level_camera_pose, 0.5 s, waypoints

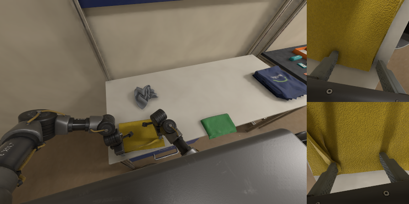R 31 762 285, 1 100 -3, -32 3 95, 82. L -201 763 174, 1 100 -3, 32 -3 -95, 75. Base. Head -14 54. Camera 1603, 0 81 58, 100 0 0
R508690321501600497468503595082 L450691294501600497532497405075 B500500500 E500500

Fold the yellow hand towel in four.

R509691319501600499469501595098 L449691293501600496532496405075
